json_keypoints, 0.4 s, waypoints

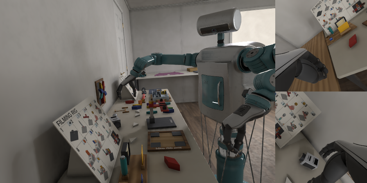R 604 -210 208, 0 0 -100, 99 -12 0, 78, tips 15 0 124, 24 93 125, 6 93 126. L 407 482 154, 0 1 -100, -100 -1 0, 0, tips 14 -44 124, 24 -51 125, 6 -53 125. Base. Camera 797 906 454, -22 -96 -19, -97 24 -8
{"right": {"points": [604.4, -210.4, 328.1, 555.8, -204.2, 208.2, 652.7, -215.5, 208.0], "thumb": [14.8, 0.4, 124.4], "index": [24.0, 92.7, 125.3], "middle": [6.3, 93.3, 125.6]}, "left": {"points": [406.3, 481.5, 274.1, 396.6, 482.1, 154.1, 416.6, 482.2, 154.1], "thumb": [14.4, -43.8, 123.7], "index": [24.2, -50.7, 125.3], "middle": [6.4, -52.9, 125.0]}, "base": [0.0, 0.0, 0.000]}

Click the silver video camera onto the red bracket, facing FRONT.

{"right": {"points": [699.4, -237.3, 222.0, 650.9, -242.2, 102.0, 747.9, -230.9, 102.0], "thumb": [14.8, 0.5, 124.4], "index": [24.0, 92.9, 125.2], "middle": [6.2, 93.5, 125.6]}, "left": {"thumb": [15.4, -46.9, 122.8], "index": [23.7, -48.5, 125.1], "middle": [6.3, -51.4, 124.9]}, "base": [-0.1, -0.2, 0.000]}
